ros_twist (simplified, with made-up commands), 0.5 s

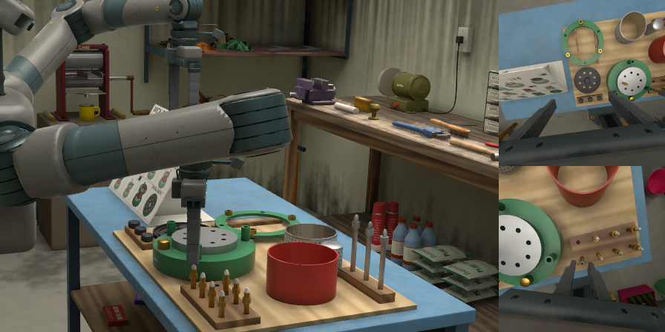R 430 -154 99, 0 0 -100, -38 -93 0, 30. L 546 260 325, 0 0 -100, 0 -100 0, 128. Base. Camera -115 -1632 646, 40 89 -22, 92 -40 4

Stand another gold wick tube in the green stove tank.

right_twist: {linear: {x: 0.003, y: -0.002, z: -0.066}, angular: {x: 0.00, y: 0.00, z: 0.00}}
right_gripper: {position: 0.030}
left_twist: {linear: {x: 0.000, y: 0.000, z: 0.000}, angular: {x: 0.00, y: 0.00, z: 0.00}}
left_gripper: {position: 0.128}
cmd_vel: {linear: {x: 0.000, y: 0.000}, angular: {z: 0.000}}
